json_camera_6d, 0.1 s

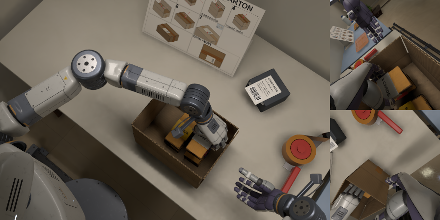R 228 198 1065, -78 -50 39, 16 44 88, 96, tips 15 -12 123, 21 105 125, 4 106 126, -13 107 122, -28 104 102. L 131 94 1193, -13 23 96, -78 -63 5, 59, tips 15 -8 125, 21 -83 126, 4 -82 126, -13 -82 122, -28 -80 109. Base. Camera 1317, 0 -33 -94
{"right": {"position": [0.228, 0.198, 1.065], "rotation": [0.609, -0.749, 0.262, 0.162, 0.440, 0.883], "gripper": 0.096, "thumb": [0.015, -0.012, 0.123], "index": [0.021, 0.105, 0.125], "middle": [0.004, 0.106, 0.126], "ring": [-0.013, 0.107, 0.122], "little": [-0.028, 0.104, 0.102]}, "left": {"position": [0.131, 0.094, 1.193], "rotation": [-0.613, 0.744, -0.264, -0.779, -0.625, 0.047], "gripper": 0.059, "thumb": [0.015, -0.008, 0.125], "index": [0.021, -0.083, 0.126], "middle": [0.004, -0.082, 0.126], "ring": [-0.013, -0.082, 0.122], "little": [-0.028, -0.080, 0.109]}, "base": [0.000, 0.000, 0.000]}

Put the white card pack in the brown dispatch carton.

{"right": {"position": [0.227, 0.198, 1.064], "rotation": [0.609, -0.749, 0.261, 0.162, 0.440, 0.883], "gripper": 0.096, "thumb": [0.015, -0.012, 0.123], "index": [0.021, 0.106, 0.124], "middle": [0.004, 0.106, 0.125], "ring": [-0.012, 0.107, 0.122], "little": [-0.028, 0.104, 0.103]}, "left": {"position": [0.130, 0.110, 1.236], "rotation": [-0.614, 0.745, -0.262, -0.779, -0.625, 0.049], "gripper": 0.044, "thumb": [0.014, -0.023, 0.124], "index": [0.021, -0.076, 0.125], "middle": [0.004, -0.078, 0.125], "ring": [-0.012, -0.080, 0.121], "little": [-0.028, -0.080, 0.109]}, "base": [0.000, 0.000, 0.000]}
